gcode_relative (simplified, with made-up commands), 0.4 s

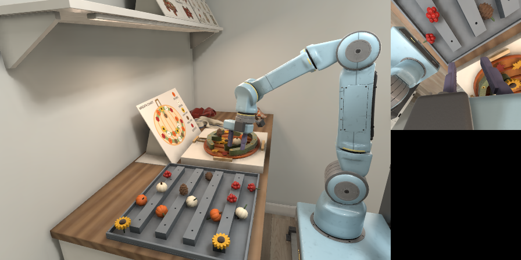R 399 -21 1001, 9 19 -98, 92 -38 0, 43. Base. Camera 291 802 1363, 30 -89 -34, -95 -31 -4

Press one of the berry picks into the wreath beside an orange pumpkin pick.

G91 G1 X-13.1 Y84.2 Z-25.5 A-0.1 B-0.1 C11.6 S42.6
